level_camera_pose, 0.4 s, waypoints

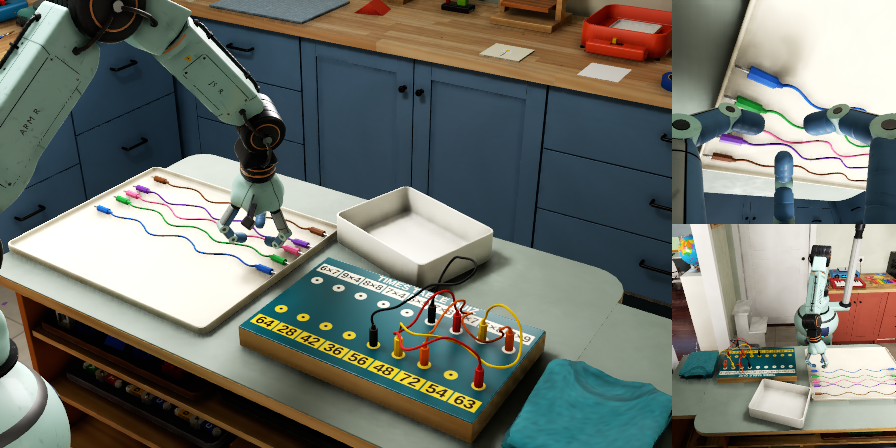R -157 807 1391, -9 97 23, -80 -21 56, 38, tips 0 -27 133, 23 14 133, -23 13 133. Base. Camera 1669, -1 49 87, 100 2 0
R461702598491597523420479556038t500500500i500500500m500500500 B500500500

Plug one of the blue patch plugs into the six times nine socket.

R460714599491597524419479554038t500499499
